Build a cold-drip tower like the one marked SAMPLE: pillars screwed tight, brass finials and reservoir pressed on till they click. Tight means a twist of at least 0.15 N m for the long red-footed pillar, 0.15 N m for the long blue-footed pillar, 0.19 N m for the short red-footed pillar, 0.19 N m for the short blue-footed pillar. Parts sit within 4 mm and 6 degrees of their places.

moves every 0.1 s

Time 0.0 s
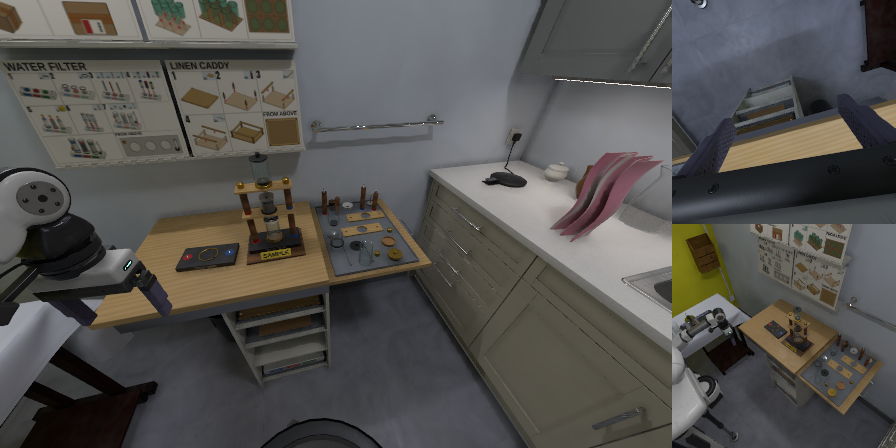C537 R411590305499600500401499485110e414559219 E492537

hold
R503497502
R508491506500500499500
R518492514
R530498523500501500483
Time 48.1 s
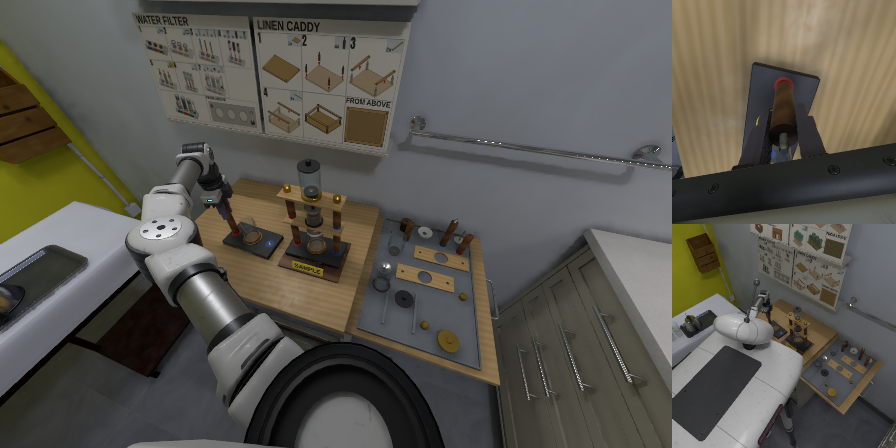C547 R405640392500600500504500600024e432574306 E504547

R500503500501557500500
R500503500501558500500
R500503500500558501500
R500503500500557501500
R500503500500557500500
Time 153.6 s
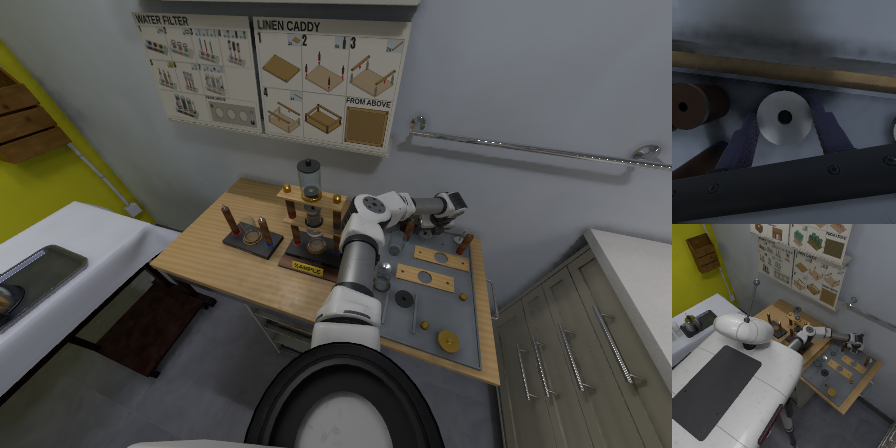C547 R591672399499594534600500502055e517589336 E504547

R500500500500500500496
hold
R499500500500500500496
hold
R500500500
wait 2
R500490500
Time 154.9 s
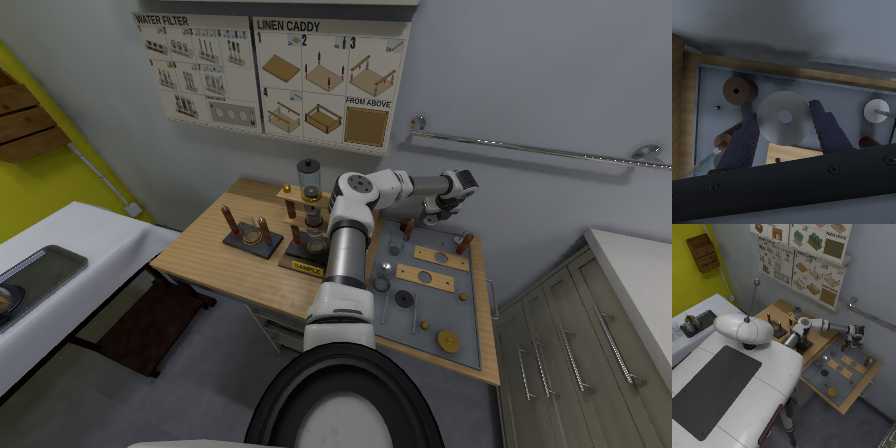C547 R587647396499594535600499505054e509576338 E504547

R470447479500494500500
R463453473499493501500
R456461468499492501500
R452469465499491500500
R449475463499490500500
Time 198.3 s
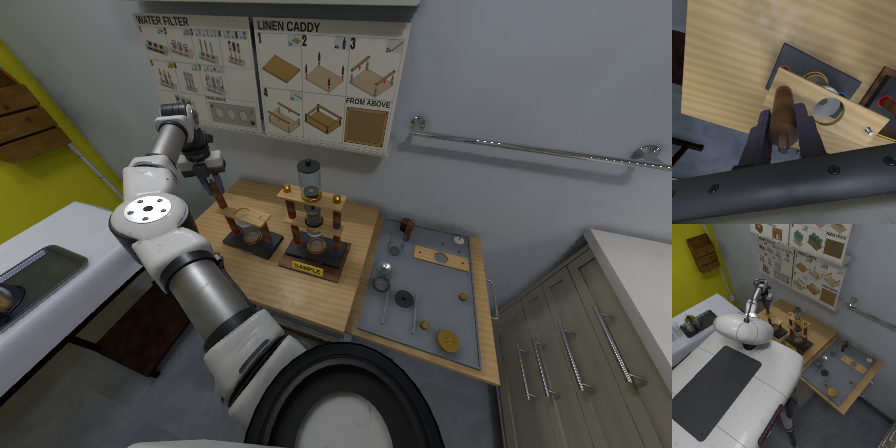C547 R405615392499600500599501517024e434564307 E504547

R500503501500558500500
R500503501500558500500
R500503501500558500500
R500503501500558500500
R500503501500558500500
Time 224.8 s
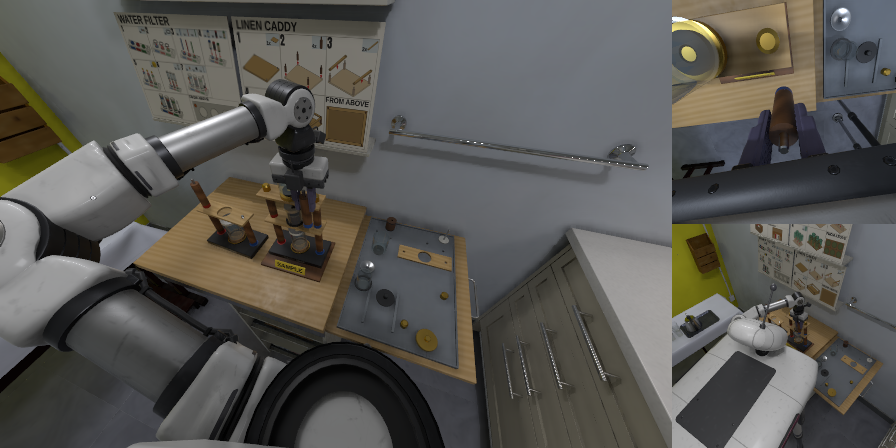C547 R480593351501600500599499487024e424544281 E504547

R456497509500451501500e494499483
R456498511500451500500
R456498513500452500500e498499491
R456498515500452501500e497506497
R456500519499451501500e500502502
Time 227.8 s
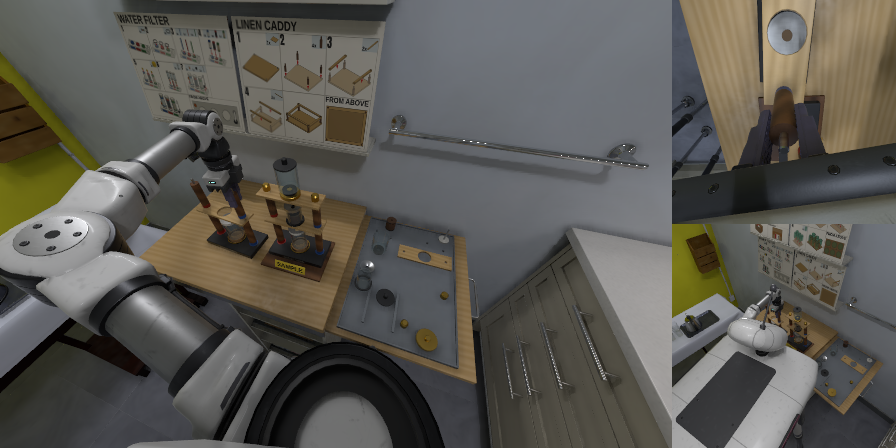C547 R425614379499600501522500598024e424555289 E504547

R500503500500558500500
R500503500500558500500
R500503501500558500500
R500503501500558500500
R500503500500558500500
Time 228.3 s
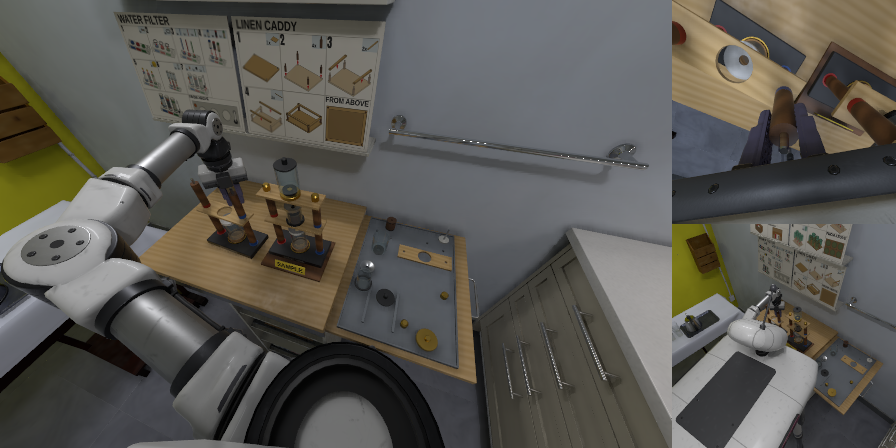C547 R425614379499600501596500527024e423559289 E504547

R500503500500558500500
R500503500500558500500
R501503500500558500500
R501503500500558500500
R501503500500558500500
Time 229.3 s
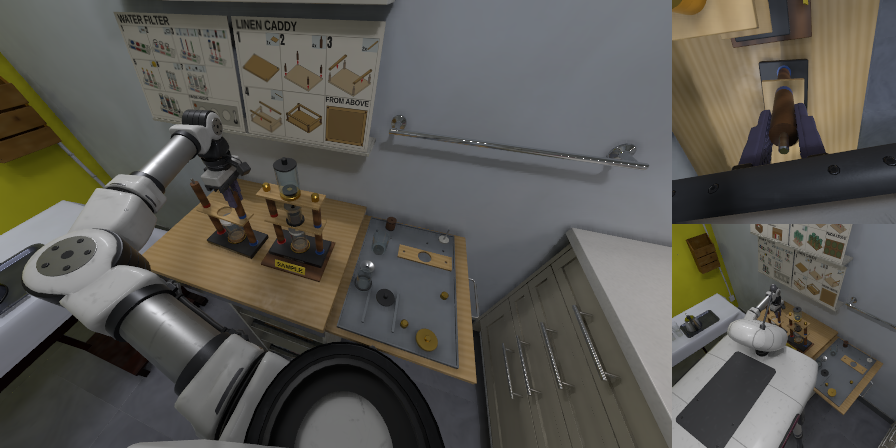C547 R425614379500600500469500405024e422564289 E504547

R500503499500558500500
R500503500499558500500
R500503500499558500500
R500503499500554500500
R500503499500534500500
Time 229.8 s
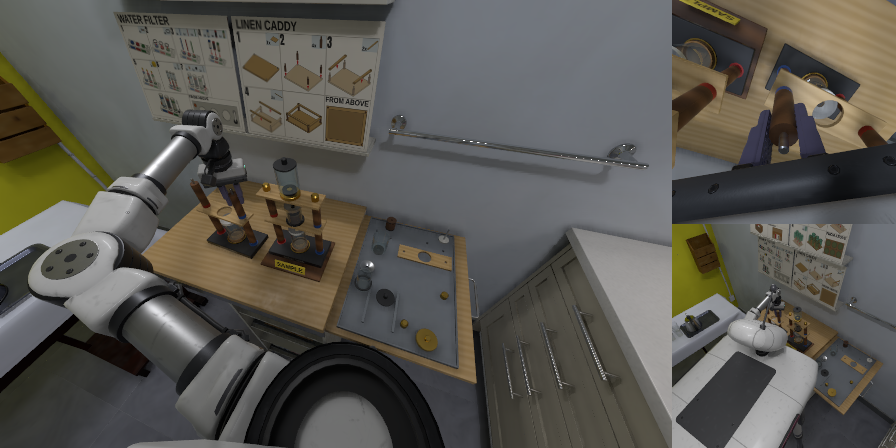C547 R424614379499600500403499476024e422566290 E504547

R500503499499513500500
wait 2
R500501499
R500500499500500500514
R500500499500500500510
hold
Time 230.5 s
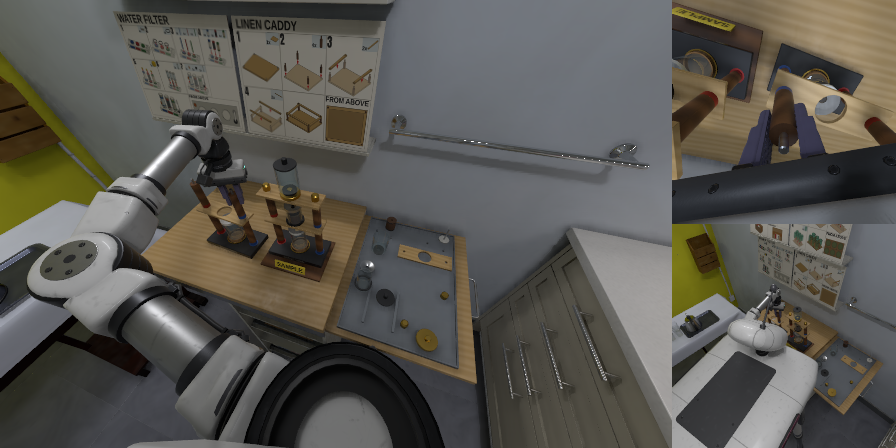C547 R425614379499600500402499481024e422566289 E504547

hold
hold
hold
R500500501500496500500
R500499501500476500500
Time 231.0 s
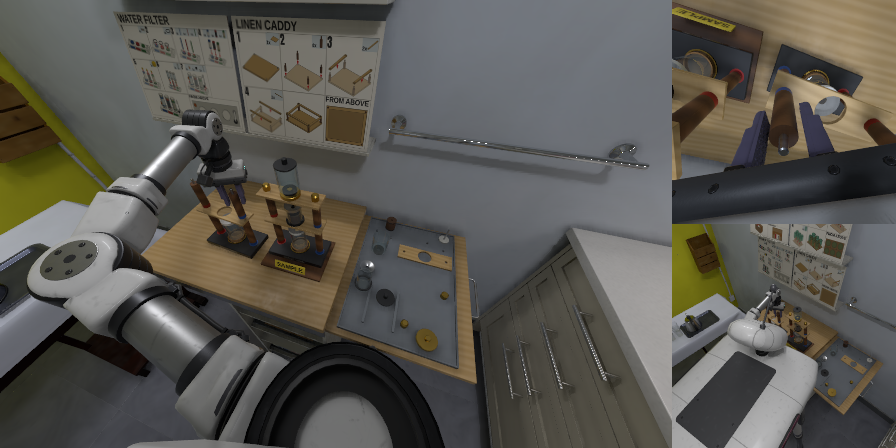C547 R424614379499600500402499479034e422566289 E504547

R501500500500453500500
R501500500500443500500
R500500500500441500500
R499500500500441500500
R499500500500441500500
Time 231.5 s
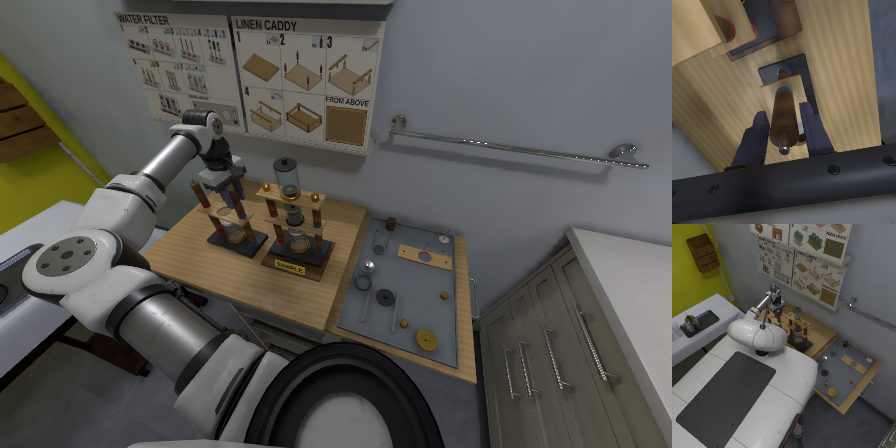C547 R425614379499600500465500406034e422564289 E504547

R500500500500441500500
R501500500500441500500e500499499
R500500500500441500500
R500500500500441500500
R500500500500441500500
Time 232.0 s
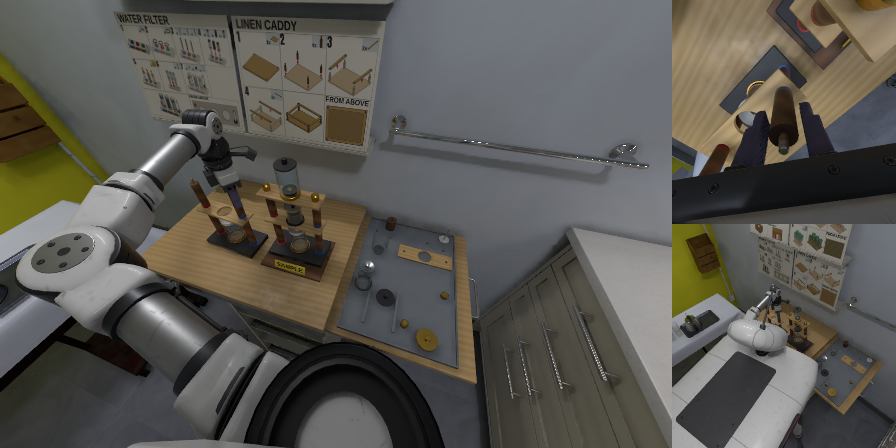C547 R425614379500600500560500420034e422562289 E504547

R500500500500442500500
R500500500500441500500
R500500500500441500500
R500500500500441500500
R500499500500441500500
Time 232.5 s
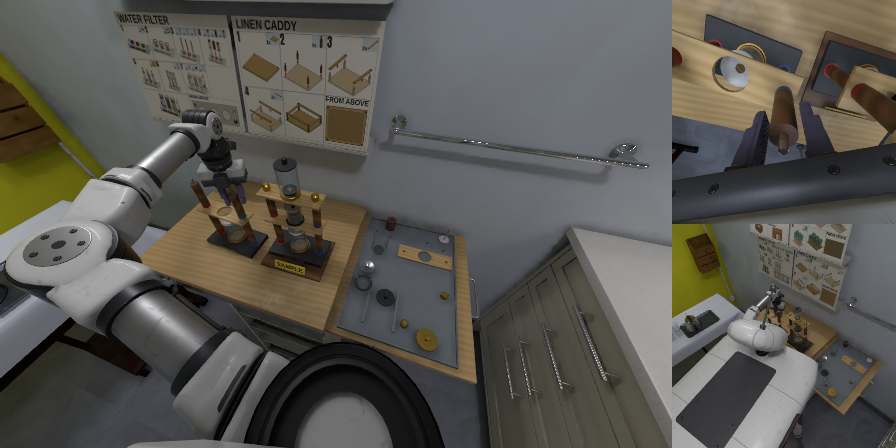C547 R425614379500600500596500529034e423559289 E504547

R500500500500441500500e500498500
R500500500500441500500
R500500500500441500500
R500500500500441500500
R500500500500441500500
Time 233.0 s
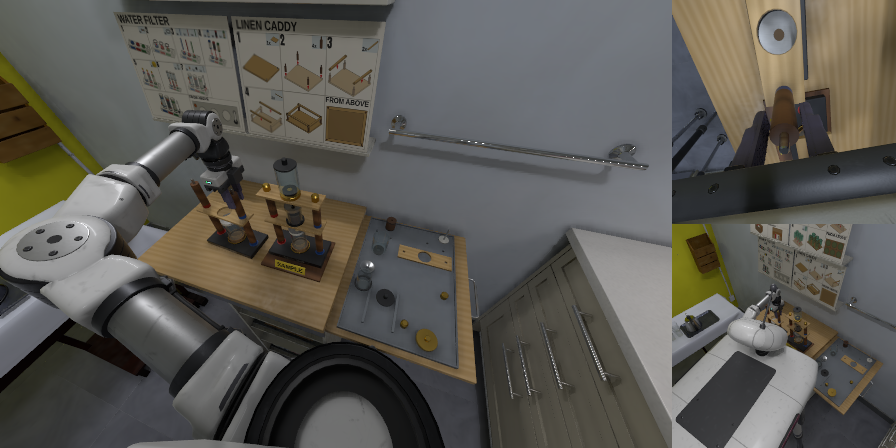C547 R425614379500600500516500599034e423557288 E504547

R500500500500441500500
R500500500500442500500
R500500500500446500495
R501500500500466500500
R500500500499487500500
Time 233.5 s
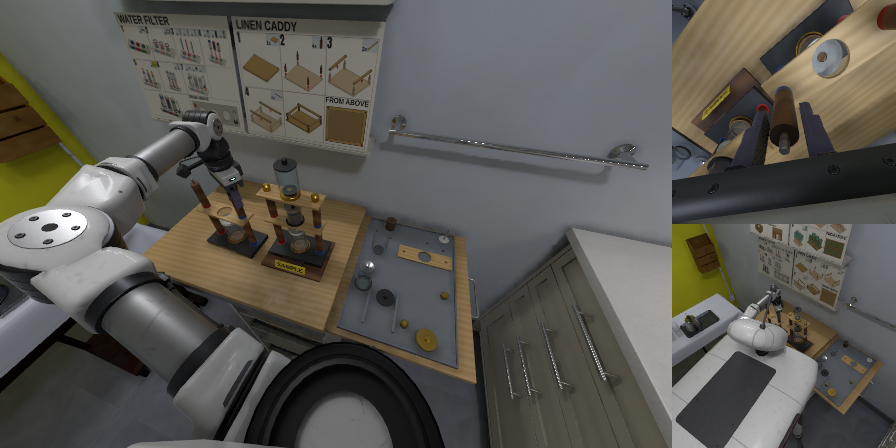C547 R425614379499600500429499571034e424553288 E504547

hold
R500500500500500500495
hold
R500500500500500500495
hold
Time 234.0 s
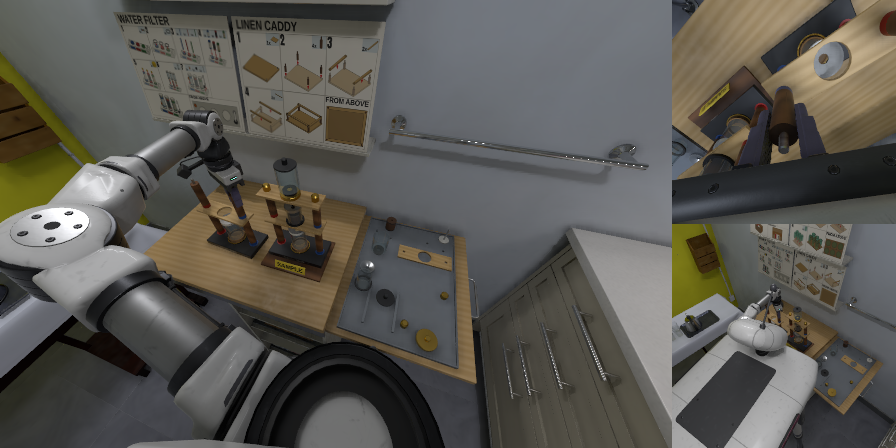C547 R425614379499600500428500569024e425553289 E504547

R500500499500504500500
R500501499500523500500
R500503500500544500500
R500503500500553500500
R500503500500555500500
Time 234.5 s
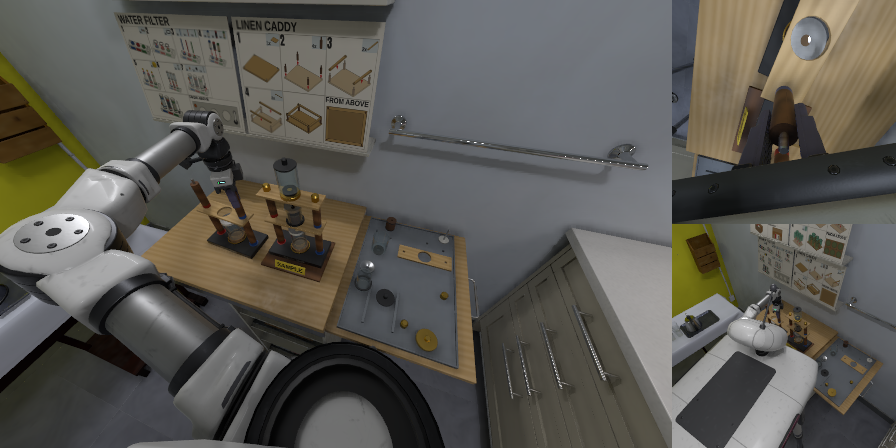C547 R425614379499600500483500599024e424555289 E504547

R500503500500555500500
R500503500500556500500
R500503500500556500500
R500503500500555500500
R500503500500555500500
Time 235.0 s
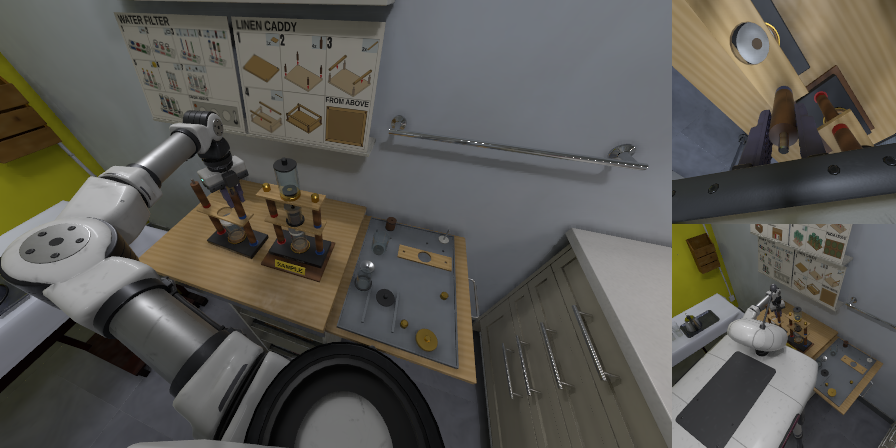C547 R425614379499600500576501565024e423558289 E504547

R500503500500556500500
R500503500500556500500
R500503500500555500500
R500503500499555500500
R500503500499556500500
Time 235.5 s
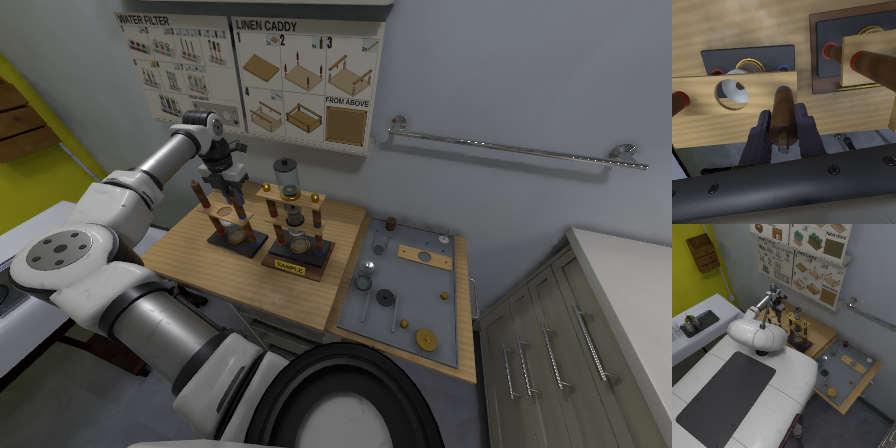C547 R425614379499600500595501469024e422561289 E504547

R500503500500556500500
R500503500500555500500
R500503500500555500500
R500503500500556500500
R500503500500556500500
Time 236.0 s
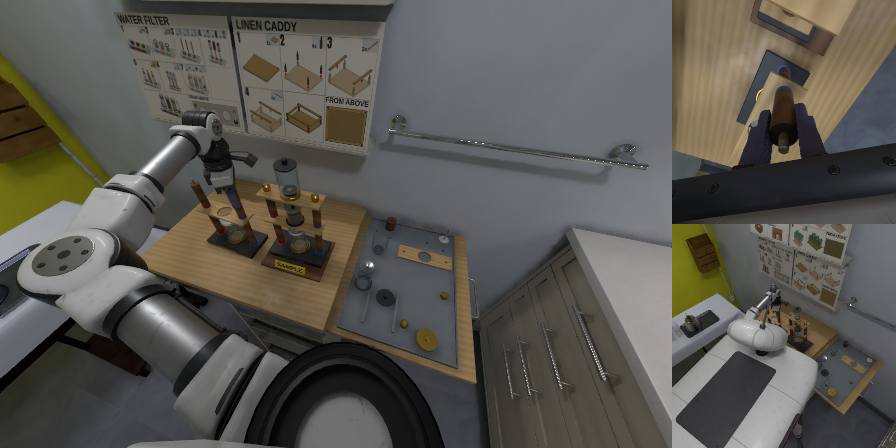C547 R424614379499600500522500402024e422564289 E504547

R501503500500555500500
R501503500500555500500
R501503500500556500500
R500503500500556500500
R500503500500555500500
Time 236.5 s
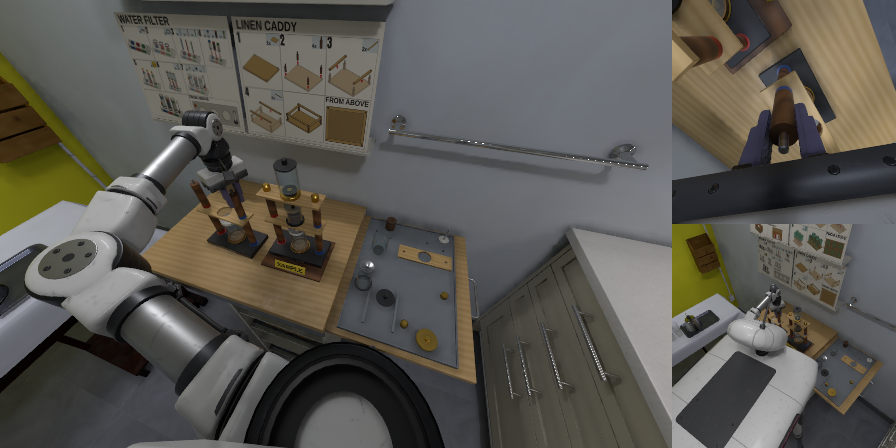C547 R424615379500600500428500431024e422565289 E504547

R501503500500555500500
R501503500500552500500
R500503500500533500500
R500503500500512500500
hold
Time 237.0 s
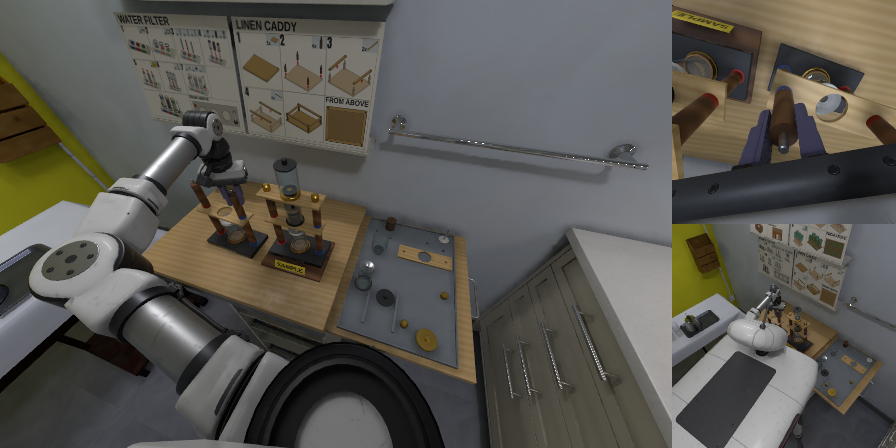C547 R425615379499600500401499484024e422566289 E504547

hold
R500502500
R500500500500500500514
R500500500500500500510
hold
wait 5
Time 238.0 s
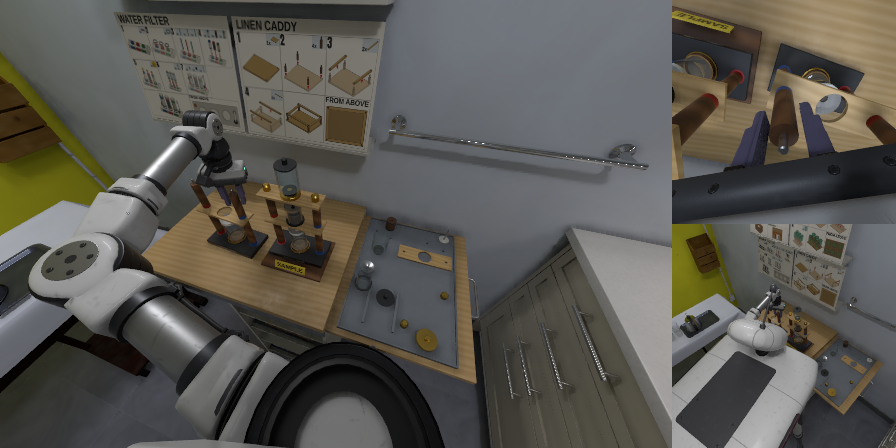C547 R425615379499600500401499484034e422566289 E504547

R500500500500497500500
R500500500500478500500
R500500500500456500500
R501500500500447500500
R501500500500446500500
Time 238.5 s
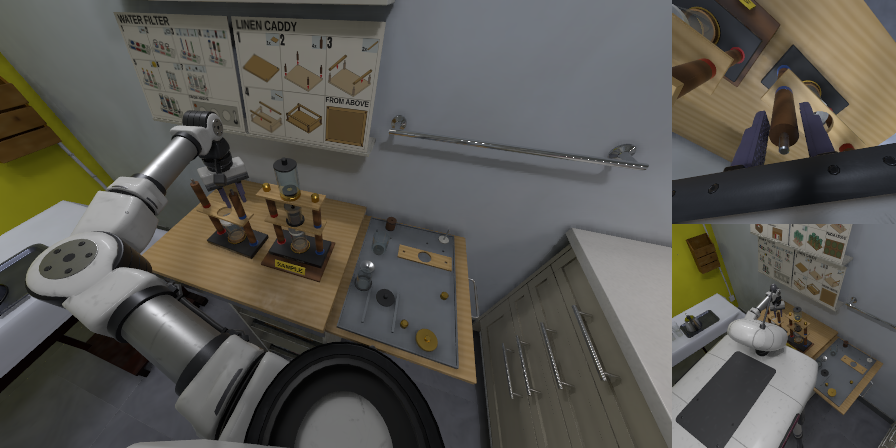C547 R425615379499600500424500436034e422565289 E504547

R500500500500445500500
R499500500500445500500
R500500500500445500500
R500500500500446500500e500500500
R500500500500446500500
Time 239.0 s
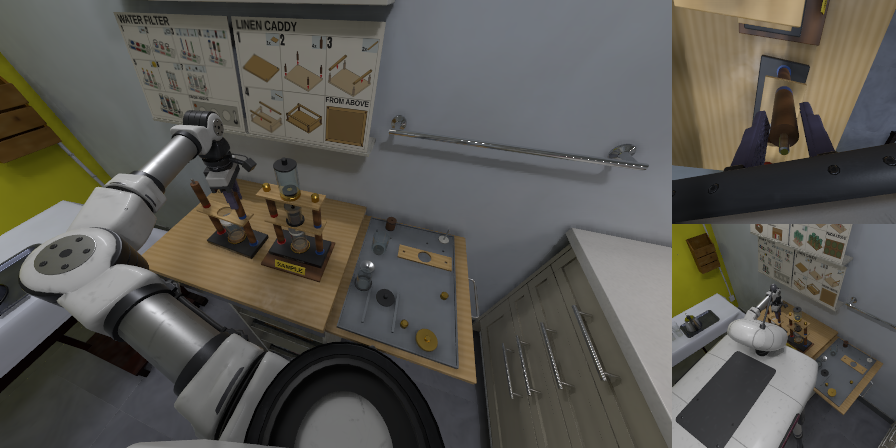C547 R425615379499600500516500401034e422564289 E504547

R500500500500445500500
R500500500500445500500
R500500500500445500500
R500500500500446500500
R500500500501446500500
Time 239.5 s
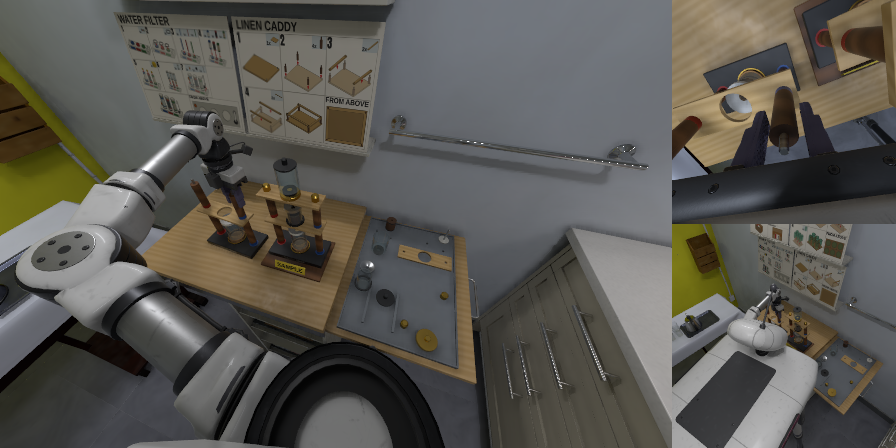C547 R425615379499600500593500463034e422562289 E504547

R500500500501445500500
R500500500500445500500
R500500500500445500500
R500500500500446500500
R500500500500446500500
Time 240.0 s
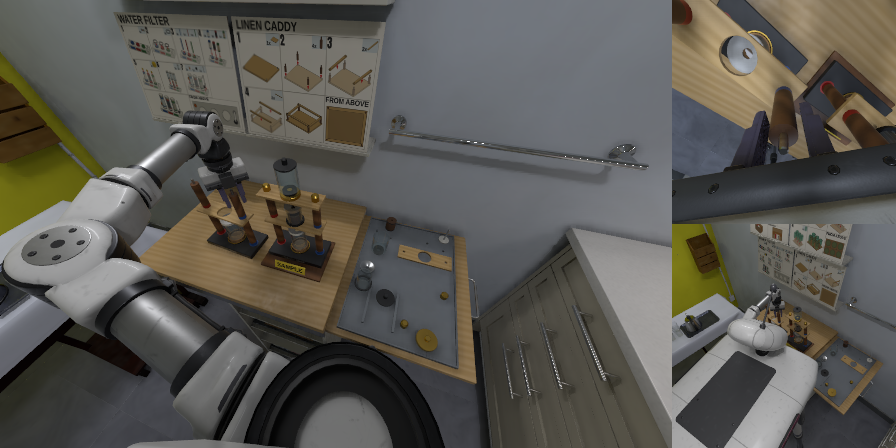C547 R425615379499600500580500560034e423559289 E504547

R500500500500445500500
R500500500500445500500
R500500500500445500500
R500500500500446500500
R500500500500446500500e501497499
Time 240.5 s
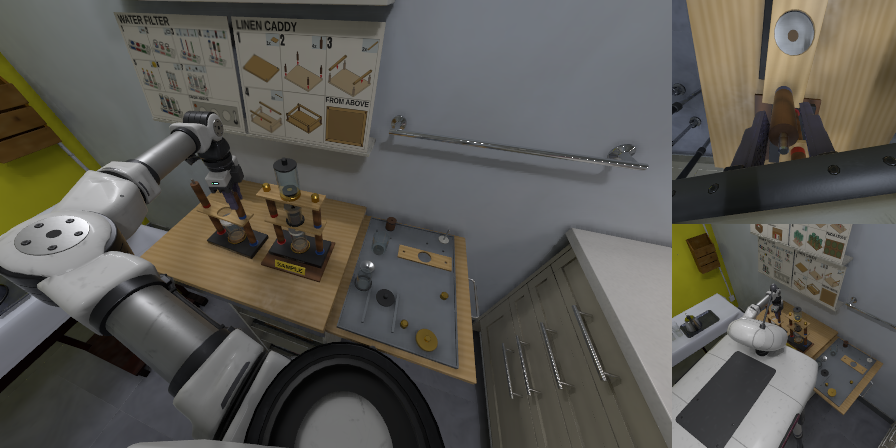C547 R425615379499600500489500599034e424555289 E504547

R500499500500445500500
R500500500500449500495
R500500500500468500500
hold
R500500500500499500495
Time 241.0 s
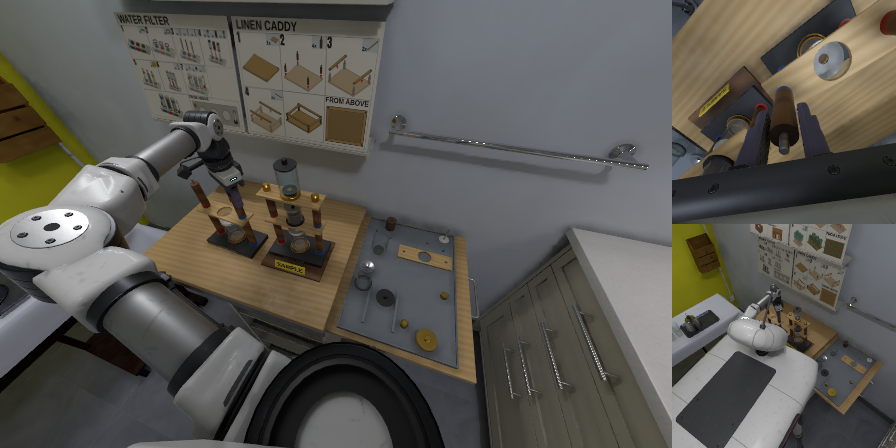C547 R425615379499600500428499569029e424553289 E504547

R500500500500500500495
R500500500500500500495
hold
R500500500500500500495
R500500500500504500500
R500501500500523500500
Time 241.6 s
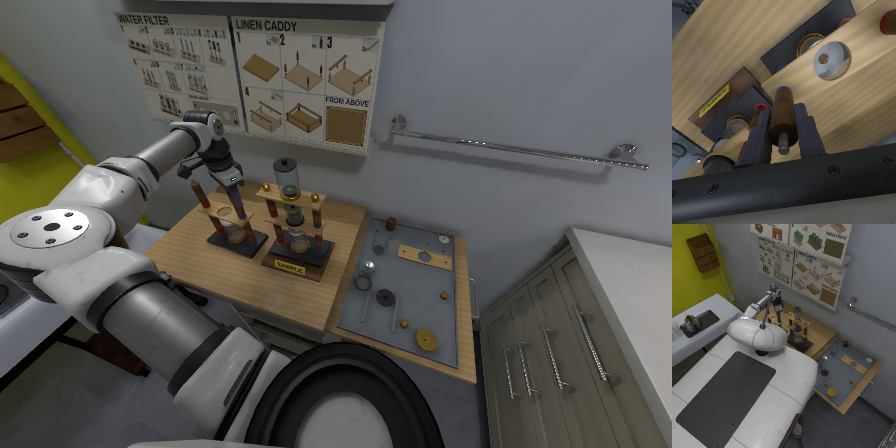C547 R425615379499600500429499571024e424553289 E504547

R500502500500543500500
R500503500500553500500
R500503500500555500500
R500503500500555500500
R500503500500555500500
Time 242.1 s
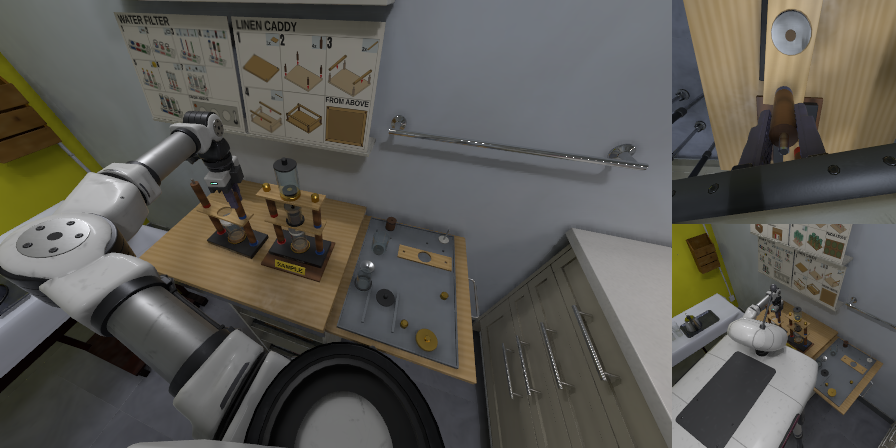C547 R425615379499600500505500600024e423557289 E504547

R500503500500555500500
R500503500500555500500
R500503500500554500500
R500503500500554500500
R500503500500555500500
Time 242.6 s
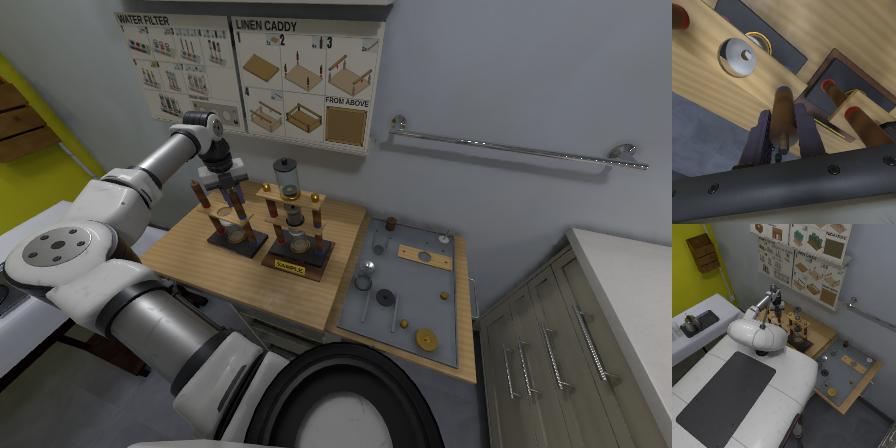C547 R425615379499600500592501539024e422560289 E504547

R500503500500555500500
R500503500500555500500
R500503500500555500500
R500503500500555500500
R500503500500555500500
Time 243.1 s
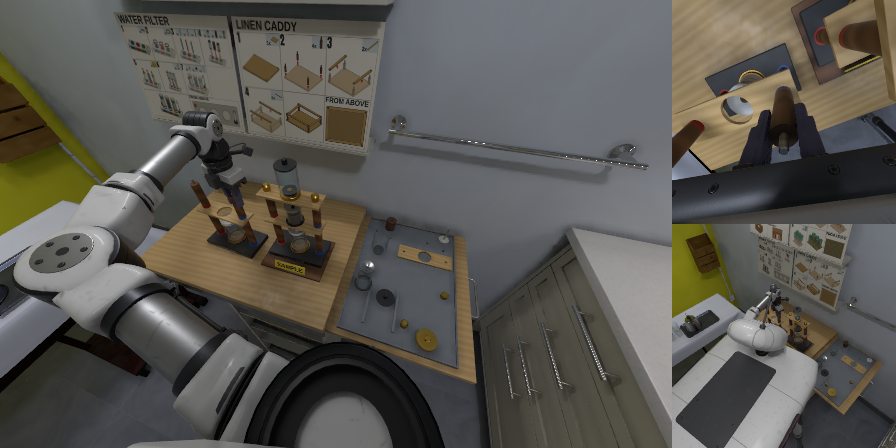C547 R425615379499600500580501441024e422563289 E504547

R500503500500555500500
R500503500500555500500
R500503500500555500500
R501503500500554500500
R501503500500554500500
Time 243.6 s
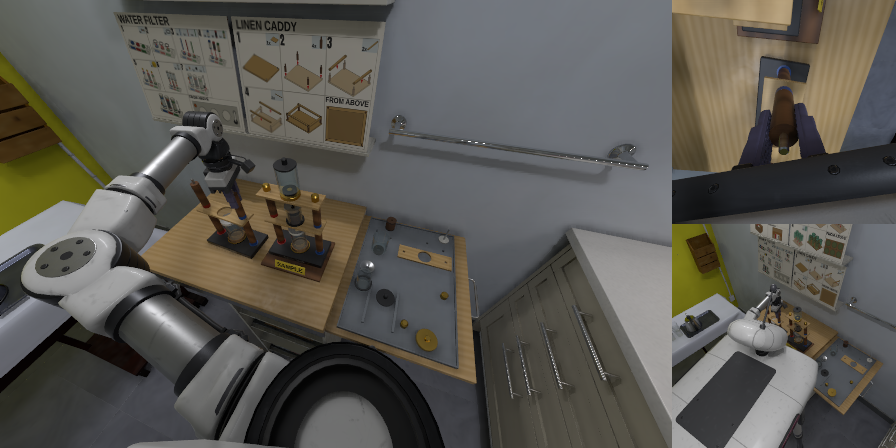C547 R424615379499600500491500400024e422565289 E504547

R500503500500555500500
R500503500500555500500
R500503500500555500500
R501503500500555500500
R501503500500551500500
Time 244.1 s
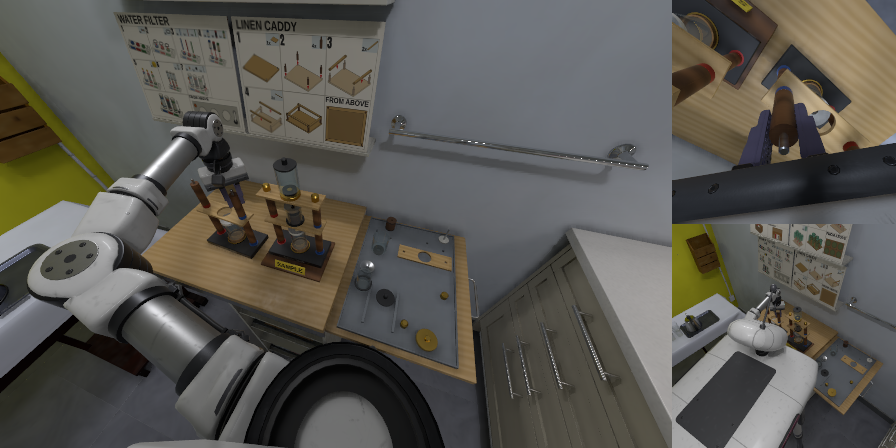C547 R425615379499600500410499457024e422566289 E504547

R500503500500532500500
R500503500500512500500
hold
hold
R500501500
R500500500500499500514
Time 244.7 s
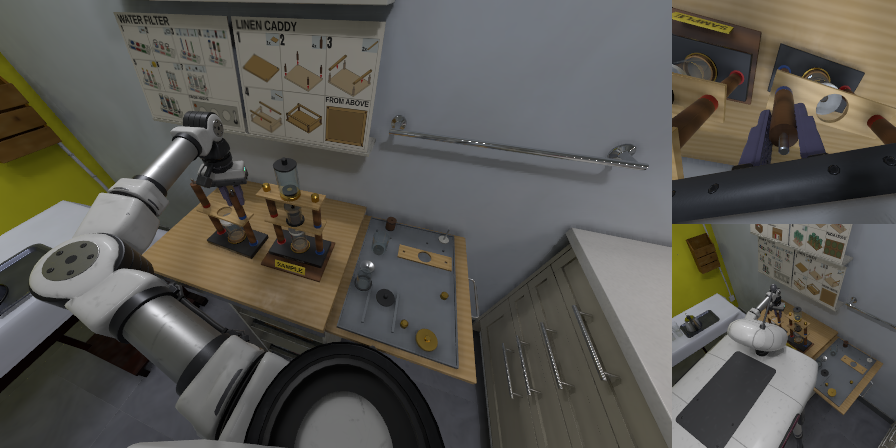C547 R425615379499600500401499485024e422566289 E504547

R500500500500499500510
hold
hold
R501500500500496500500
R501500500500477500500
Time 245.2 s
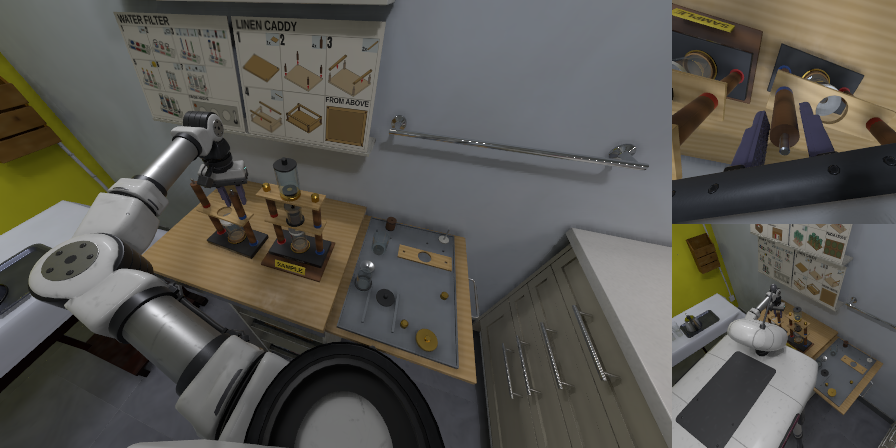C547 R425615379499600500403499477034e422566289 E504547

R500500500500457500500
R500500500500448500500
R500500500500446500500
R500500500500445500500
R500500500500445500500
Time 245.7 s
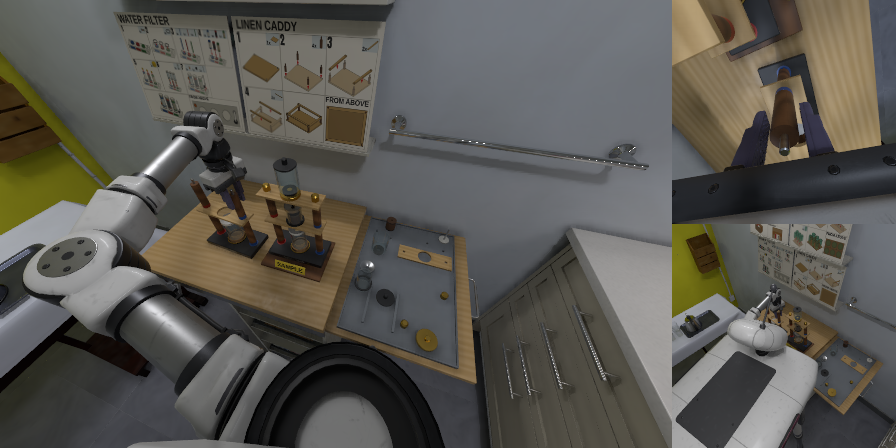C547 R425615379499600500465499406034e422565289 E504547

R500500500500445500500
R500500500500445500500
R500500500500445500500e500500499
R500500500500445500500
R500500500500445500500
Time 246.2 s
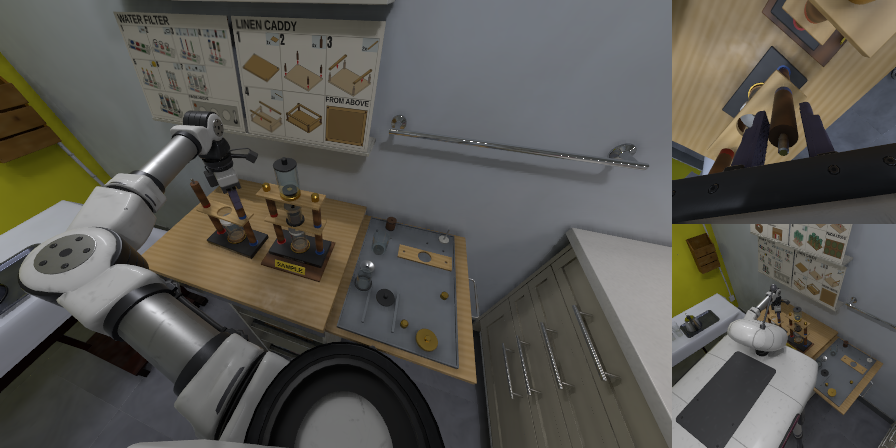C547 R425615379499600500554500416034e422563289 E504547

R500500500501445500500
R500500500501446500500
R500500500500446500500
R500500500500445500500
R500500500500445500500
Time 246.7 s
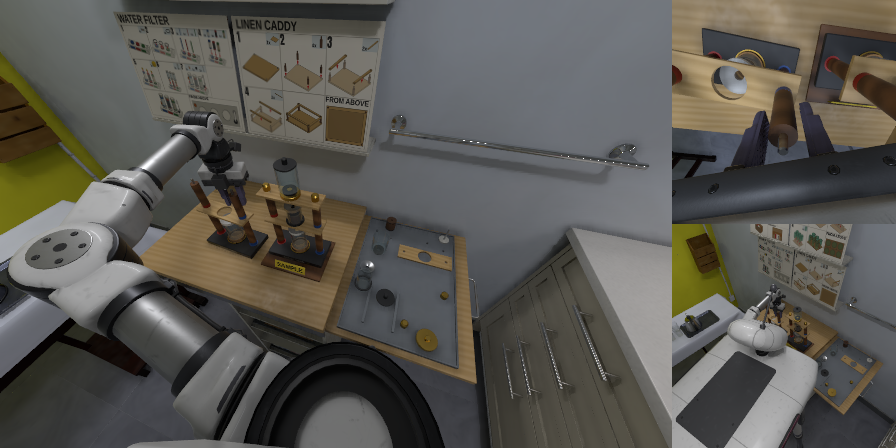C547 R425615379499600500599501514034e422561289 E504547

R500500500500445500500
R500500500500445500500
R500500500500446500500
R500500500500446500500
R500500500500445500500
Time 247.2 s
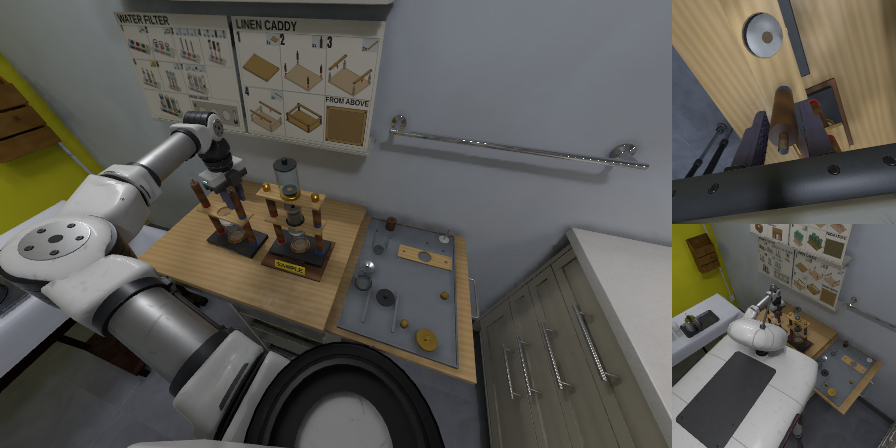C547 R425615379499600500539500592034e423557289 E504547

R500500500500445500500
R500499500500445500500e501496500
R500500500500445500500
R500500500500445500500
R500500500500449500495
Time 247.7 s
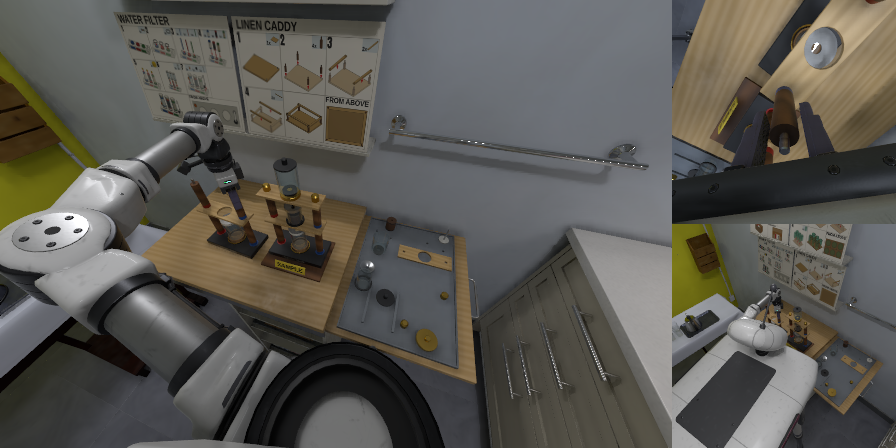C547 R425615379499600500449500586034e424554289 E504547

R500500500500468500500
hold
hold
R500500500500500500495
hold
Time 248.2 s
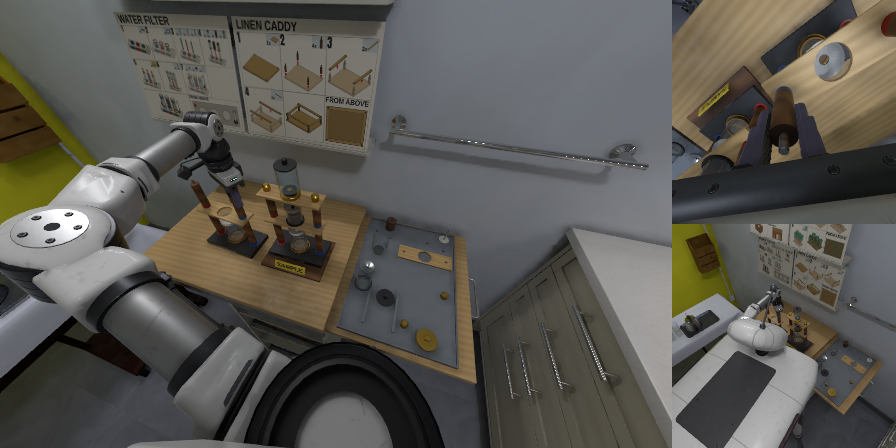C547 R425615379499600500427499569024e424553289 E504547

R500500500500500500495
hold
R500500500500504500500
R500501500500523500500
R500502500500544500500
R500503500500553500500
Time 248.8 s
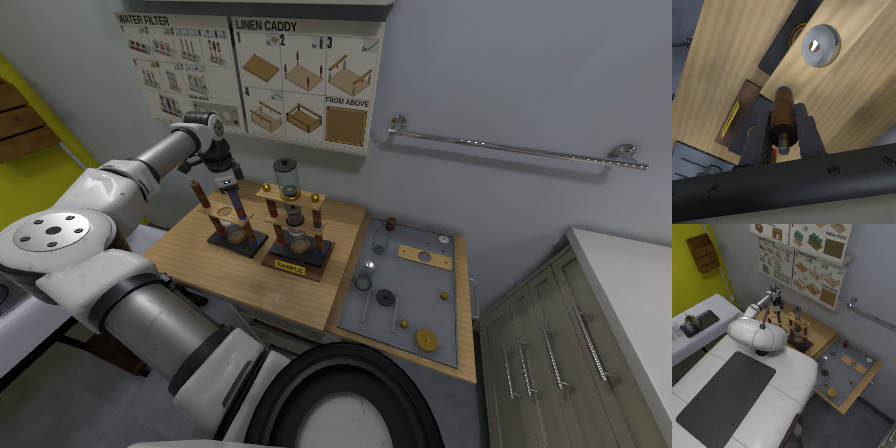C547 R425615379499600500464500593024e424554289 E504547

R500503500500554500500
R500503500500555500500
R500503500500555500500
R500503500500555500500
R500503500500555500500
